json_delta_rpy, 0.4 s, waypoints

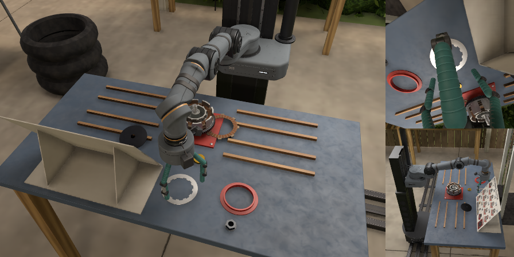R 722 -78 37, 0 0 -100, 27 -96 0, 128. Base. Camera 1309 148 893, -68 -21 -70, -27 96 -2

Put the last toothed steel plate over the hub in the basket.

{"arm": {"position": {"x": 3.8, "y": 0.2, "z": -33.5}, "rotation": {"roll": -0.2, "pitch": -0.3, "yaw": 0.0}}, "base": {"forward": 0.0, "left": -0.1, "turn_left": 0.0}}
